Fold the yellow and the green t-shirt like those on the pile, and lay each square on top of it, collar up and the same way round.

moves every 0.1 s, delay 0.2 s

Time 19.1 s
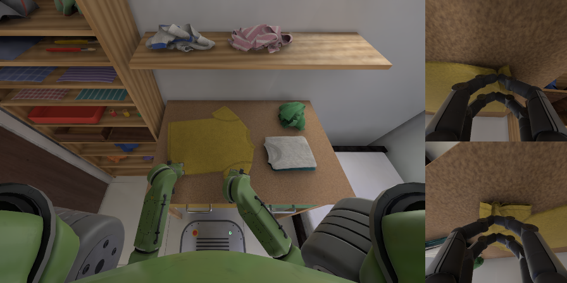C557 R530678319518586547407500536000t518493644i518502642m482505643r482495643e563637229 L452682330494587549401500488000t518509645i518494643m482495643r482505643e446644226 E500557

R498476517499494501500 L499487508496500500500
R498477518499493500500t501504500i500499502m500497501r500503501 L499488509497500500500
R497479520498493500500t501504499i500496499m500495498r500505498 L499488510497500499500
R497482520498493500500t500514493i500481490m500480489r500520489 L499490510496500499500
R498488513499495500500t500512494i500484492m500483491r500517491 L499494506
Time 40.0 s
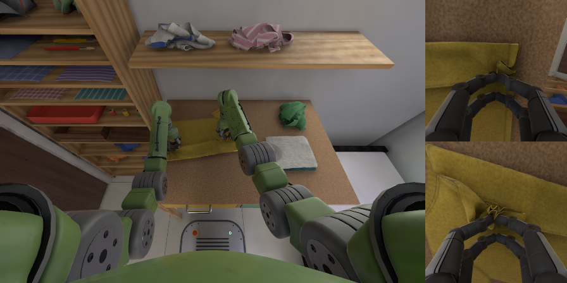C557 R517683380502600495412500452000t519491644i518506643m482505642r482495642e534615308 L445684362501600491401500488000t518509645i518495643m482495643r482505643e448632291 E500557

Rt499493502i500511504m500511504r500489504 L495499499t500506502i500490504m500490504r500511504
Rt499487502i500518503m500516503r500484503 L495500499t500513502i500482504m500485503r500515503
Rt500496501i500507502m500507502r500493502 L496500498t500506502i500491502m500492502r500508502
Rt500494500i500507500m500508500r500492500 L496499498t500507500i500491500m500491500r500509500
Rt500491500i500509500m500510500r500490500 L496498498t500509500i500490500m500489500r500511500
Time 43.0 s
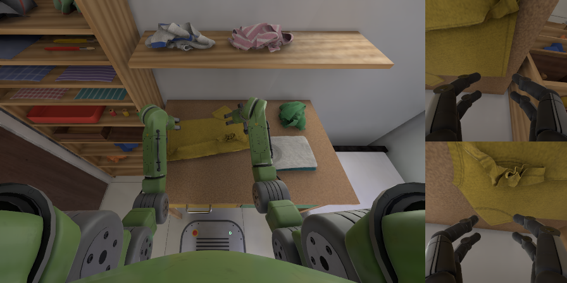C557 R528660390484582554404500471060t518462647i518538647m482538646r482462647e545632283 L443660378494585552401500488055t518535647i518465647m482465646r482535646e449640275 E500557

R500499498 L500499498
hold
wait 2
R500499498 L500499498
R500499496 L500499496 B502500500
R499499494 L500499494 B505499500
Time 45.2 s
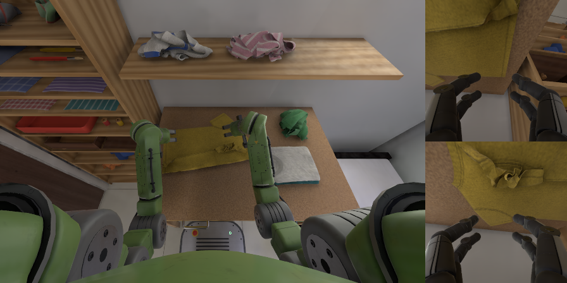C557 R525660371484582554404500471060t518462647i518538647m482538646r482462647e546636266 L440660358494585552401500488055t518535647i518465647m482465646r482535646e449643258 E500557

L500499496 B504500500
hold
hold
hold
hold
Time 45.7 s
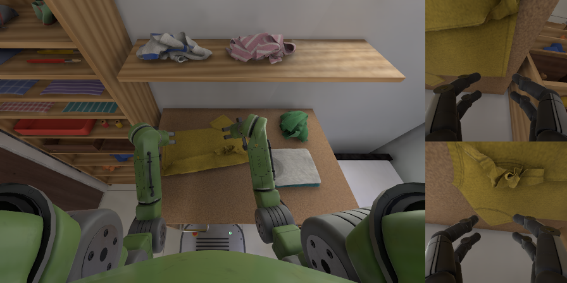C557 R525660369484582554404500471060t518462647i518538647m482538646r482462647e546637264 L440660357494585552401500488055t518535647i518465647m482465646r482535646e449643256 E500557

L500500499
hold
hold
hold
R500501495499494497500i500499500m500499500r500501500
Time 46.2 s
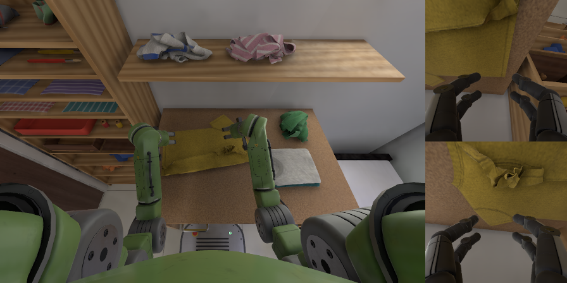C557 R525660370484583554404500471060t518462647i518538647m482538646r482462647e546637265 L440660357494585552401500488055t518535647i518465647m482465646r482535646e449643257 E500557

R499503492498488495500t500505499i500492499m500493499r500507499
R499503491497485494500t500502500i500498500m500498500r500502500
R499503491497485493500t500505500i500495500m500495500r500505500
R500503491497485493500t500504501
R499504491497485493500t500505500i500495500m500495500r500505500
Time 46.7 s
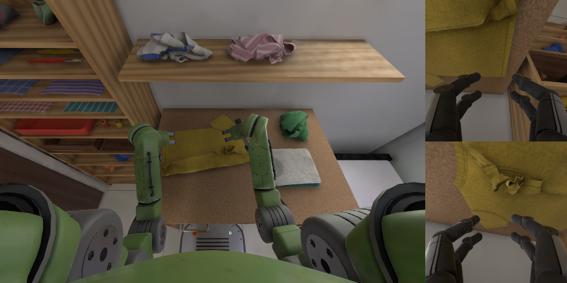C557 R524661367481585549411506455053t518465646i518534646m482534646r482466646e546636265 L440660357494585552401500488055t518535647i518465647m482465646r482535646e449643257 E500557

R499503491497485493500t500505500i500496500m500496500r500504500
R499504490496485493500t500506499i500491499m500491499r500509499
R499504490496485493500t500502500i500498500m500499500r500501500
R499504491497485493500t500504500i500496500m500496500r500504500
R499503491497485494500t500504499i500494499m500494499r500506499
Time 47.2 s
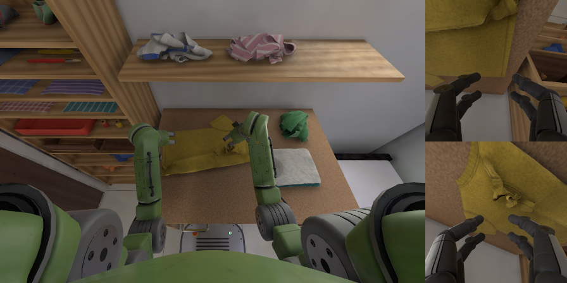C557 R524664361481591537430514430036t518473646i518525646m482526646r482474646e546634267 L440660357494585552401500488055t518535647i518465647m482465646r482535646e449643257 E500557

R499503491497485494500t500511497i500483495m500483495r500517495
R499504491497486493500t500503501i500497501m500498501r500502501
R499504491497486493500t500501502i500499502m500499502r500501502
R499503491497485493500t500501502
R499503491497485493500t500505498i500493498m500493498r500507498
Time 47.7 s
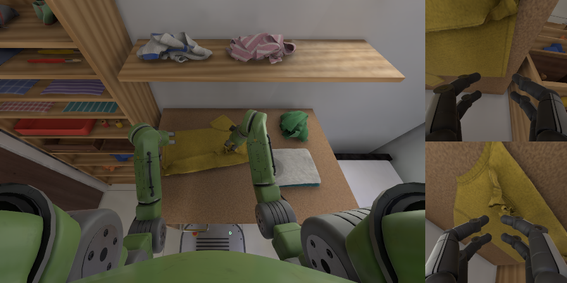C557 R523666357483594528451517415021t518480646i518517645m482517645r482482645e545632268 L440660357494585552401500488055t518535647i518465647m482465646r482535646e449643257 E500557

R498504491497485493500t500502500i500498500m500499500r500502500
R498503491497485493500t500503499i500497499m500497499r500503499
R499504490496485493500t500510497i500488495m500488495r500512495
R499503490496485493500t500503501i500497501m500497501r500503501
R499504490497485494500t500501501i500499502
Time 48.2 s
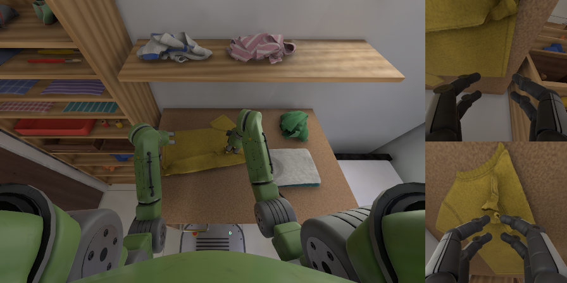C557 R522668353489598519478516404014t518484646i518514645m482515645r482485645e544629268 L440660357494585552401500488055t518535647i518465647m482465646r482535646e449643257 E500557

R498504491497485494500t500501502i500501503m500502503r500498503
R498504491497486493500t500504501i500497501m500497501r500503501
R498502492497487493500t500504500i500495500m500496500r500504500
R499502494498491496500t500505500i500495500m500495500r500505500
Rt500505500i500496500m500495500r500505500
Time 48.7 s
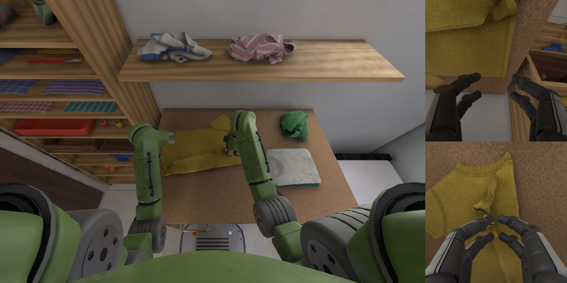C557 R522671347498599510509510401001t518491647i518508647m482509647r482490647e543627269 L440660357494585552401500488055t518535647i518465647m482465646r482535646e449643257 E500557

Rt500502499i500496499m500497499r500503499
Rt500505498i500492497m500494498r500506498
hold
Rm500494498r500506498
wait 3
R500508499t500504498
R500516498i500494497
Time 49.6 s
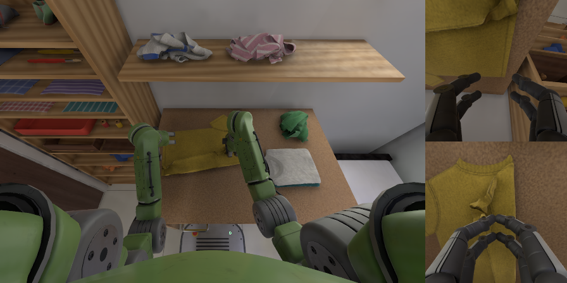C557 R522671347499600510512510401000t518494647i518506647m482506647r482494647e543626269 L440660357494585552401500488055t518535647i518465647m482465646r482535646e449643257 E500557

R499519497m500495498
R499518497
R499519496
R500518496t500503498r500505497
R500513497
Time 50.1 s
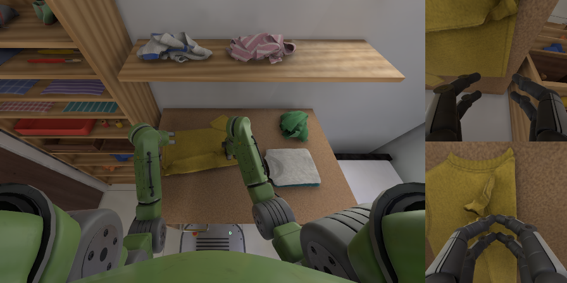C557 R521681346499600509512510401000t518494647i518506647m482506647r482494647e543630267 L440660357494585552401500488055t518535647i518465647m482465646r482535646e449643257 E500557

R500509499i500495498
R500507500m500496498
R500506499
R500503499t500512494i500482491m500483491r500517492
Rt500521488i500470481m500471482r500529482
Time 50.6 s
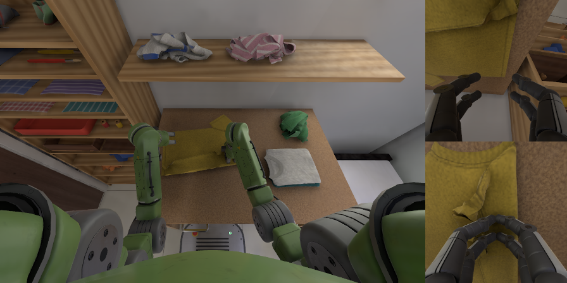C557 R521686346499600509512510401000t518493646i518505647m482506647r482494646e543632266 L440660357494585552401500488055t518535647i518465647m482465646r482535646e449643257 E500557

Rt500525485i500466476m500466477r500534477
hold
Rm500467477
Rt500517490i500474484m500475485r500525485
Rt500505497i500491494m500491495r500508495
Rt500496501i500504500m500504501r500496501
Rt500495501i500506501m500506501r500495501
Ri500507501m500506501
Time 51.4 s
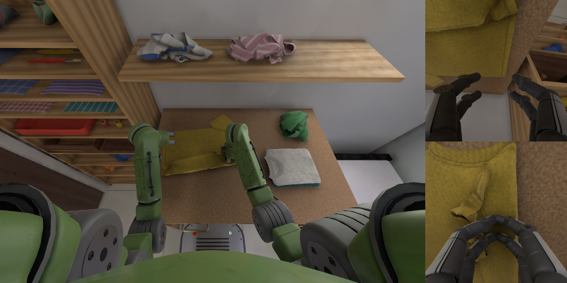C557 R521686346499600510512510401000t518494646i518505646m482505646r482494646e543632266 L440660357494585552401500488055t518535647i518465647m482465646r482535646e449643257 E500557

Rt500496500i500507501m500507501r500496500
R501500499t500496500i500509501m500509501r500494500
Rt500496500i500509501
Rt500498501i500508502m500507502
Rt500498501i500509502m500508502r500497501
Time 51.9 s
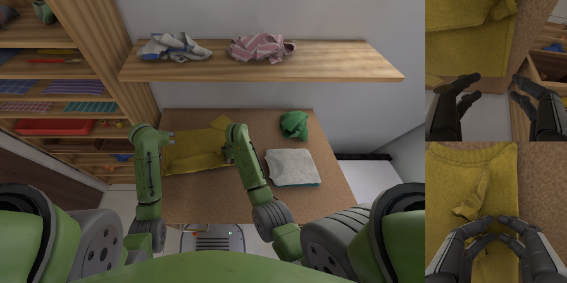C557 R521686346499600510512510401008t518487646i518512646m482512646r482488646e543632266 L440660357494585552401500488055t518535647i518465647m482465646r482535646e449643257 E500557

Rt500498500m500508502
Rt500497499i500509501m500509501r500497500
R500501499t500497500i500509501m500509501r500497500
Ri500508501m500509501
Rt500499500
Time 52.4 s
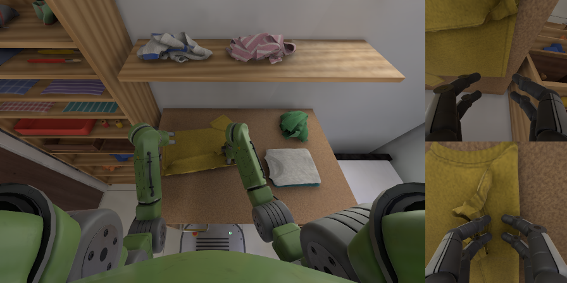C557 R521686346499600510512510401020t518483646i518519646m482518646r482484646e543632266 L440660357494585552401500488055t518535647i518465647m482465646r482535646e449643257 E500557

Rt500497500i500508501m500508501r500497500
Rr500497500
Rt500496500i500508501m500508501r500496500
R501501498t500497500i500508501m500508501r500496500
Rt500496500i500508501m500508501r500496500
Rt500496500i500509501m500509501r500496500
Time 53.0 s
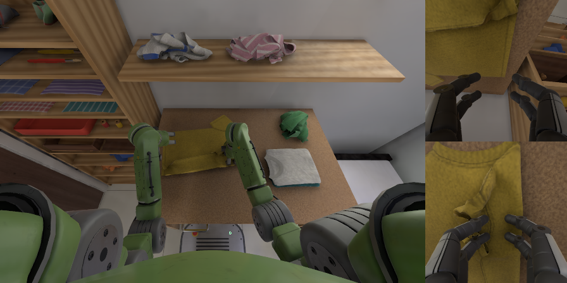C557 R521686346499600510512510401029t518479647i518524646m482524646r482479647e543632266 L440660357494585552401500488055t518535647i518465647m482465646r482535646e449643257 E500557

R500501498
hold
Rt500497500i500508501m500508501r500496500
Rm500507501r500497500
R501501499t500496500i500508501m500508501r500496500
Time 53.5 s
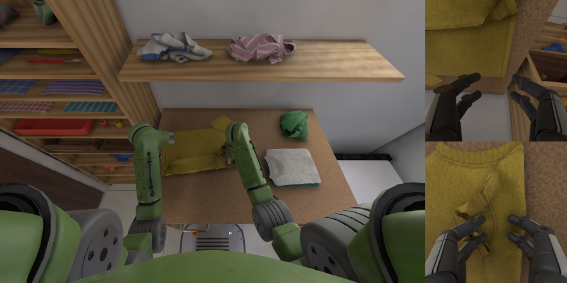C557 R521686346499600510512510401039t518474647i518529646m482529646r482474647e543632266 L440660357494585552401500488055t518535647i518465647m482465646r482535646e449643257 E500557

R501501500t500497500i500509501m500508501r500497500
R500501501t500497500i500509501m500508501r500496500
R500501501t500496500i500509501m500509501r500496500
R500501500i500509501r500496500
R500501500t500496500i500510500m500509500r500495500
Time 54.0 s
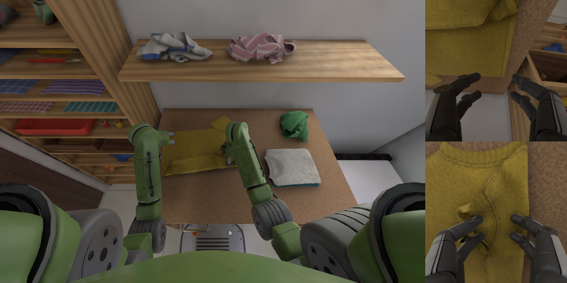C557 R521685347499600510512510401050t518469647i518535647m482535647r482469647e543632268 L440660357494585552401500488055t518535647i518465647m482465646r482535646e449643257 E500557

R500502501t500497500
R500502501t500495500i500510500m500509500r500495500
R501501501i500508500m500508500
R501501501t500495500i500509499m500509499r500495500
R500502501t500496500
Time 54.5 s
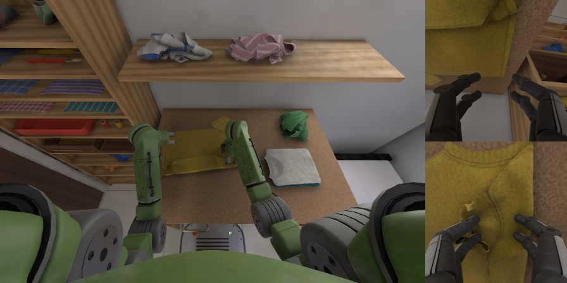C557 R521685349499600510512510401062t518463646i518541647m482542647r482463647e543632269 L440660357494585552401500488055t518535647i518465647m482465646r482535646e449643257 E500557

R500502501499500500500t500495500i500508499m500508499r500495500
R500501501t500496500i500507500m500507500
R500501502t500495500i500508500m500508500r500495500
R500501502500500500500
R500501501t500496500i500507500m500507500r500495500
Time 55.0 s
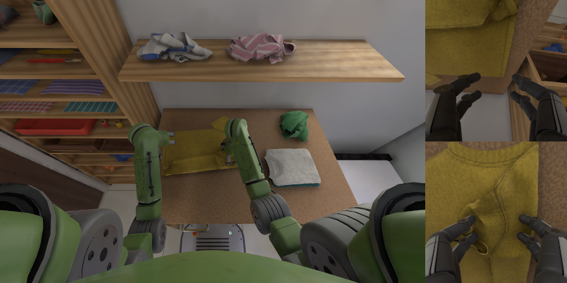C557 R521685350499600508512508401077t518456646i518549646m482549646r482457647e542631271 L440660357494585552401500488055t518535647i518465647m482465646r482535646e449643257 E500557

R501501501t500497500
R501501501499500500500t500495500i500507500m500507500r500495500
R500501501i500505500
R500501502t500495500i500507500m500507500r500495500
R500500502t500497500i500505500
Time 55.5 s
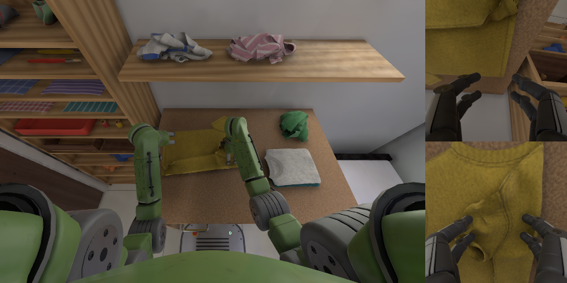C557 R521685352499600507512507401089t518450647i518555646m482554646r482451647e542630273 L440660357494585552401500488055t518535647i518465647m482465646r482535646e449643257 E500557

R500500501t500496500i500506500m500507500r500495500
R500501501500500500500i500504500m500505500
R500501502t500495500i500506500m500507500r500495500
R500501502m500505499
R500501502t500495500i500506500m500506499r500495500
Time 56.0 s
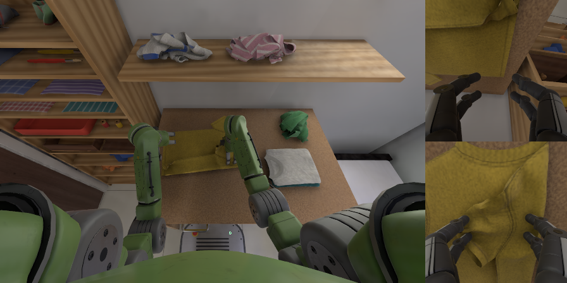C557 R520685354499600506513506401102t518443647i518561647m482561647r482444647e541630275 L440660357494585552401500488055t518535647i518465647m482465646r482535646e449643257 E500557

R501501501500500500500
R501500501t500496500i500505499m500506499r500495500
R500500501
R500500502500501500500t500496500i500506499m500506500r500495500
R500500502m500504500r500497500
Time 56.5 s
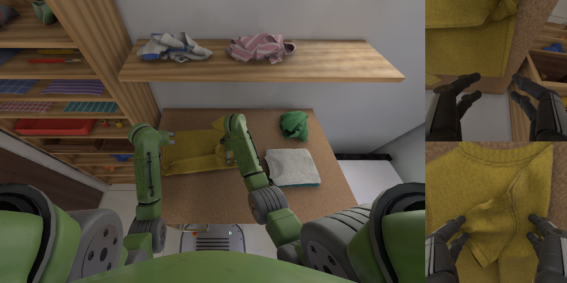C557 R520685355499600506513506401112t518438647i518566646m482567646r482438647e541630277 L440660357494585552401500488055t518535647i518465647m482465646r482535646e449643256 E500557

R500500502t500495500i500506500m500505500r500495500
R500500502i500504500m500503500
Ri500502500m500501500
Ri500499500
Rm500498501
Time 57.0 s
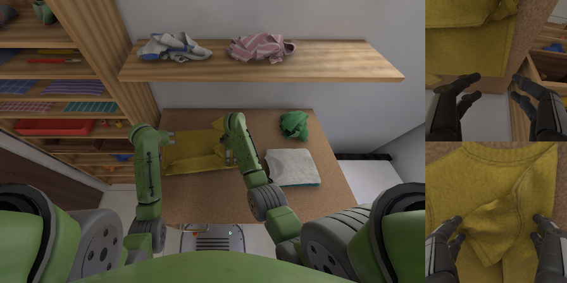C557 R520686356499600505512505401124t518432647i518572646m482572646r482432647e540629279 L440660357494585552401500488055t518535647i518465647m482465646r482535646e449643256 E500557

Rt500504501i500495502m500494502r500504501
R500499499t500508502i500488504m500487504r500511503
R500493500t500514502i500479505m500478505r500520503
R500486500t500519502i500469504m500469504r500528502
R500482500t500519501i500469502m500470502r500528501
R500482499t500511499i500483499m500483499r500516499
R501489499t500481497i500524495m500524495r500474496
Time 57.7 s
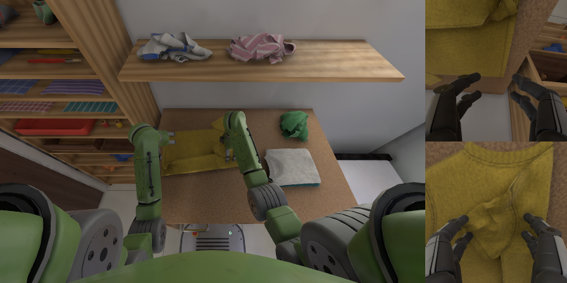C557 R520681356499600505512505401072t518453650i518542651m482541651r482460650e540628278 L440660357494585552401500488055t518535647i518465647m482465646r482535646e449643256 E500557

R501496499
hold
R500499500i500509498
hold
hold
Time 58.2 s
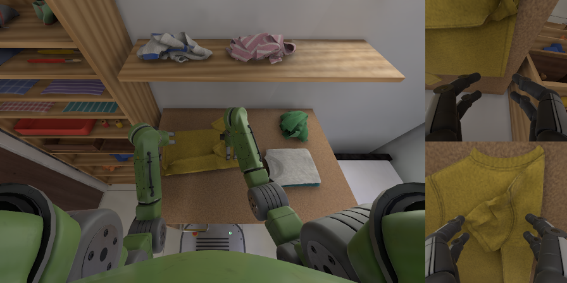C557 R520678356499600505512506401112t518435647i518564647m482563647r482436647e540627279 L440660357494585552401500488055t518535647i518465647m482465646r482535646e449643257 E500557

Rm500501500
hold
hold
R501499499e500503501 L500498499e500503503
Re500506501 Le500507505
R500499499e500508502 Le499510507
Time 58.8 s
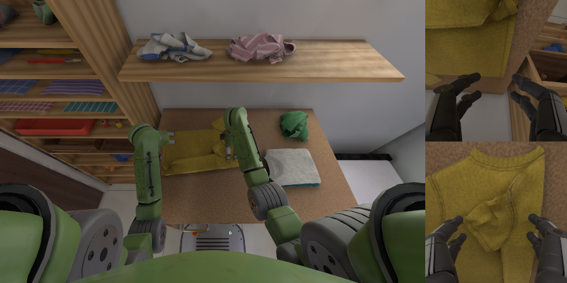C557 R520678356499600505512505401115t518434646i518565647m482566646r482435646e540627279 L440660357494585552401500488055t518535647i518465647m482465646r482535646e449644257 E500557

Re499508502 Le499512509
Re499508503 Le499511509
Re499507503 Le499509507
Re499506503 Le499507506
Re499505502 Le499506506
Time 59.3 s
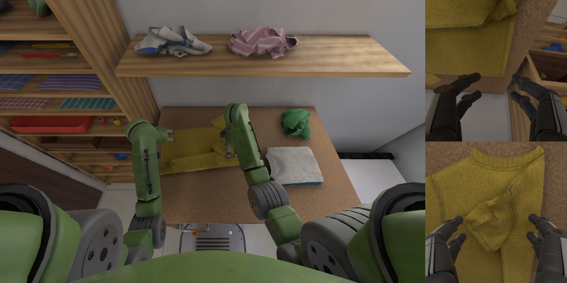C557 R520672356499600506512506401115t518434646i518565647m482566646r482435646e540625279 L440653357494585552401500488055t518535647i518465647m482465646r482535646e449643260 E500557

Re499504502 Le499505505
Re499503502 Le499504504
Re499502502 Le499503503
Re499501501 L501500499e499502502
Re500501501 Le499501502
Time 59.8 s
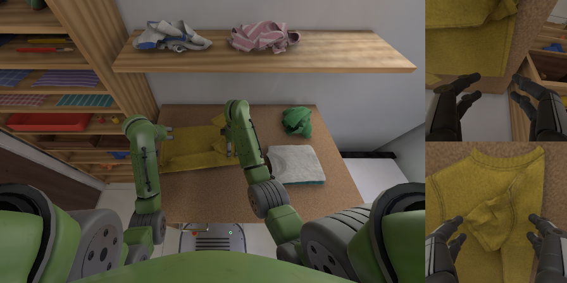C557 R520668356499600506512506401115t518434646i518565647m482566646r482435646e540624280 L440650357494585552401500488055t518535647i518465647m482465646r482535646e449642262 E500557

Re500501501 Le499501502
Re500501501 Le499501502
Le500504504
hold
hold
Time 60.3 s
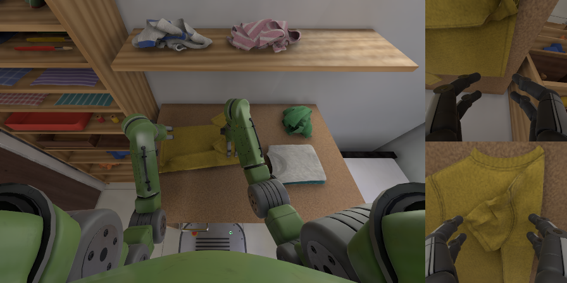C557 R520668356499600505512506401115t518434646i518565647m482566646r482435646e540624280 L440649357494585552401500488055t518535647i518465647m482465646r482535646e449643263 E500557

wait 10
L500499499
hold
hold
R498498507501507503500t500502500i500499500m500498500r500502500 L500500503
R497497514501513506500t500506500i500495500m500494500r500506500 L499502508
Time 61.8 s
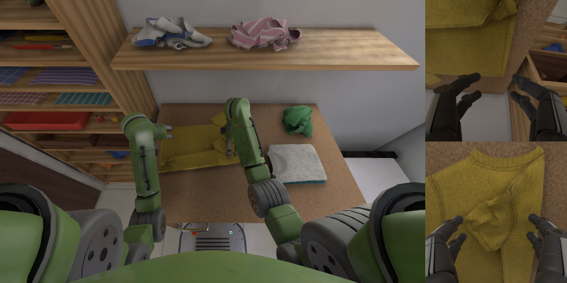C557 R520667356499600505512505401115t518434646i518565647m482566646r482435646e540623280 L440648357494585552401500488055t518535647i518465647m482465646r482535646e448642263 E500557

R496496518501516507500 L499503510
R496497518501516507500i500495500m500494500r500506500 L499503510t500499500i500501500m500501500r500499500
R496496518501516507500t500502500i500495500m500494500r500506500 L499502510
R496496517502516507500i500495500m500494500r500505500 L499501509
R495496517502516507500t500502500i500495500 L499501509
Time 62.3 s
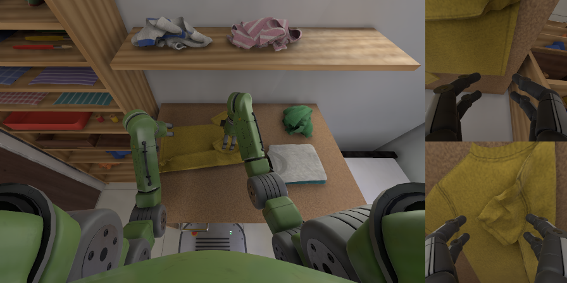C557 R517665366489599509481506402101t518441647i518558647m482557646r482444646e540624287 L439650362494585552401500488053t518535647i518465647m482465646r482534646e448642267 E500557

R496496517502516507500t500503500i500496500m500497500r500503500 L499502509t500499500i500501500m500501500r500499500
R496496517502515507500t500504500i500497500 L499502510
R496496517502516507500t500504500i500497500m500498500r500503500 L499503510i500501500
R495496517501516507500t500504500 L499502510
R496496517502516507500i500493501m500492501r500508501 L499502509t500499500i500501500m500501500r500499500
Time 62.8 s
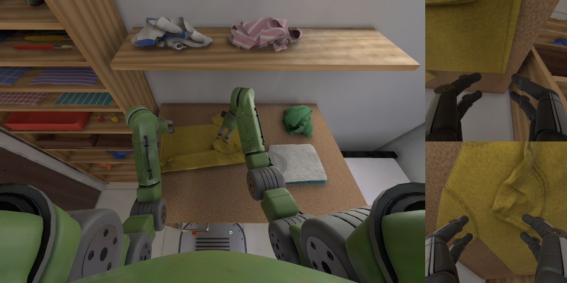C557 R515664375481597515456505410091t518445647i518553647m482553646r482447646e540624292 L439651367494585552401500488052t518534647i518466647m482466646r482534646e448641271 E500557

R496496517502516507500t500501500i500498500m500498500r500501500 L499502509
R496497518502516507500t500502500i500496500m500495500r500505500 L499502510
R496498522503515506500t500511500i500485499m500485499r500516499 L498504512
R495499526505514504500t500504500i500497500m500497500r500503500 L497506515t500499500i500501500m500501500r500499500
R495499528505513503500t500503500 L497507517
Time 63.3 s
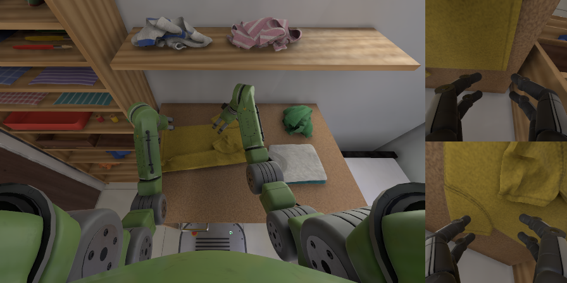C557 R512662386475594524432500427077t518451647i518545647m482544646r482456646e540624297 L438653374494585552401500488050t518533647i518467647m482467646r482533646e447640276 E500557

R495500528505513503500t500502500i500495500m500496500r500504500 L497507517
R495500528506513503500t500507500i500486499m500487499r500513499 L497507516i500501500m500501500
R495500528506514503500t500502500i500498500m500498500r500502500 L497507516t500499500
R495500527506514503500t500502500i500501500m500501500r500499500 L497508516i500501500m500501500r500499500
R495499527506513503500t500504500 L498507516
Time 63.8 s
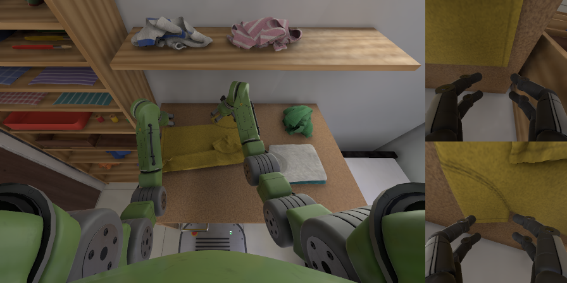C557 R509663401477590537416501446060t518458647i518535646m482535646r482465646e538622303 L436658383494585552401500488049t518532647i518468647m482468646r482532647e446639281 E500557

R495500528505513503500t500504500 L498507516i500501500m500501500r500499500
R495500526505513503500 L498506515
R497499516504508502500 L499504509
hold
hold
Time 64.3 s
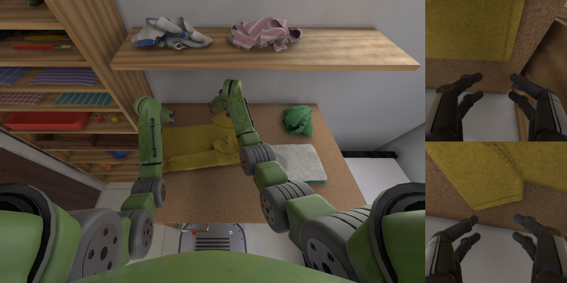C557 R507663415482586549406500466060t518462647i518538647m482538646r482462646e535618309 L435662391494585552401500488047t518531647i518469647m482469646r482532647e446637286 E500557

L501498498
hold
hold
L500500500
L500500500
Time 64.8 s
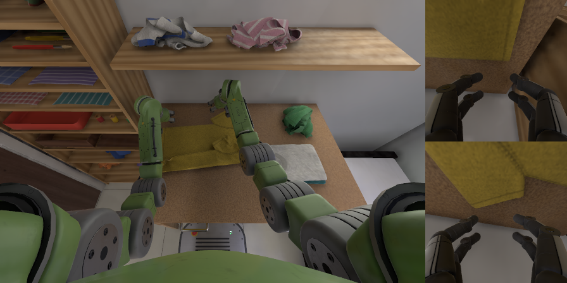C557 R507662415482585549406500466060t518462647i518538647m482538646r482462646e535618309 L435661391494585552401500488047t518531647i518469647m482469646r482532647e446637287 E500557

hold
hold
R504507496 L503508498
R508516494 L505518497
R510520494 L506523497
R509518494 L506520497
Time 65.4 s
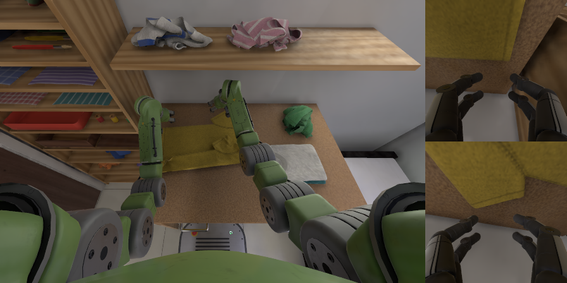C557 R508665415482585549406500466060t518462647i518538647m482538646r482462646e536620308 L436664391494585552401500488047t518531647i518469647m482469646r482532647e446638286 E500557

R506513496 L504514498
R503509497 L502509498
R501506499 L500506499
R500505499t500503500i500497500m500497500r500503500 L500505499t500497500i500503500m500503500r500497500
R500502499t500505499i500494499m500494499r500506499 L501503499t500495499i500506499m500506499r500494499
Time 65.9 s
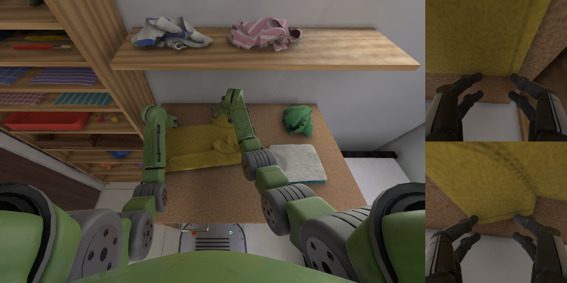C557 R511672413482585549406500466060t518462647i518538647m482538646r482462646e537622306 L437673390494585552401500488047t518531647i518469647m482469646r482532647e447640283 E500557

Rt500512498i500482497m500482497r500518497 L502502499t500488497i500517496m500516496r500484496
Rt500521495i500469492m500470492r500530492 L502502499t500479494i500530490m500528491r500472491
Rt500526492i500464487m500465488r500535488 L502501500t500475491i500535485m500532486r500467486
Rt500519495i500476492m500477493r500523493 L503500500t500482494i500524490m500522491r500477491
Rt500508499i500491498m500492499r500508499 L503499499t500492498i500510497m500511497r500490497
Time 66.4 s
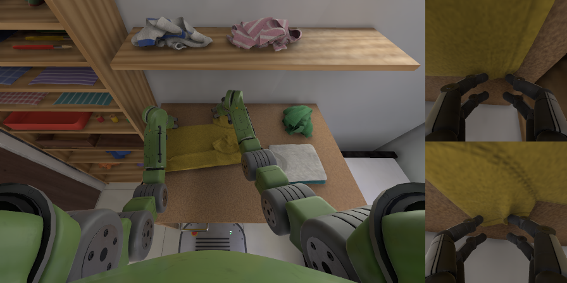C557 R511674413482585549406500466020t518480643i518516642m482515641r482485642e537623306 L438674390494585552401500488008t518514643i518490641m482490641r482510641e447640283 E500557

Rt500497503i500505504m500501502r500499502 L503499499t500496500i500504500m500505500r500496500
Rt500492505i500513507m500509505r500490505 L503499499t500509505i500485508m500487507r500513507
Rt500486505i500520508m500517506r500483506 Lt500510505i500483508r500512506
Rt500491503i500516506m500513505r500487505 L502500500t500506504i500488506m500492504r500508504
Rt500495502i500512504 L502501500t500500501i500501500m500503499r500497499
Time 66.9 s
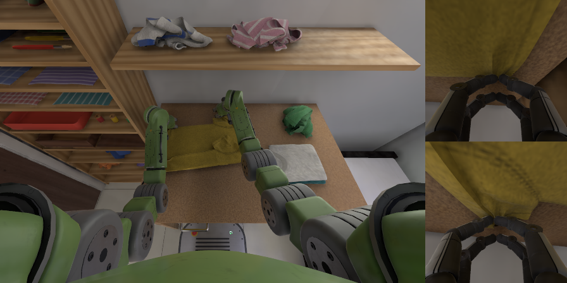C557 R511673413482585549406500466014t518483645i518513644m482514644r482486644e537623306 L439673391494585552401500488013t518515646i518487645m482486646r482514646e448640283 E500557

Rt500501501i500504502m500499501r500501501 L502502499t500493497i500510496m500512496r500489496
Rt500504499i500495499m500493498r500508498 L503502500t500486494i500519492m500519492r500481492
Rt500512496i500484495m500482494r500518494 Lt500481491i500525487m500524488r500476488
Rt500519492i500473488m500472487r500528487 L502500500t500484492i500521488m500521488r500478488
Rt500521491i500471485m500472485r500528485 L503500499t500486494i500519491m500518491r500482491
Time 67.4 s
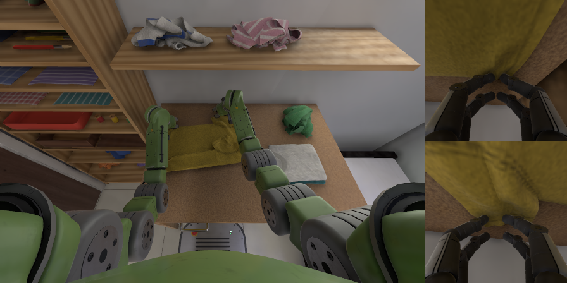C557 R511673413482585549406500466019t518482646i518516645m482517646r482484646e537623306 L440674391494585552401500488000t518510644i518494643m482494643r482506643e448640283 E500557

Rt500516493i500478488m500478488r500522488 L503500499t500483492i500522488m500522488r500479488
Rt500515494i500480490m500480490r500519490 L503500499t500481490i500525485m500525485r500475485
Rt500516493i500477488m500478489r500521489 Lt500479489i500527483m500527483r500473483
Rt500518491i500475486m500476487r500524487
Rt500519490i500474484m500475485r500525485
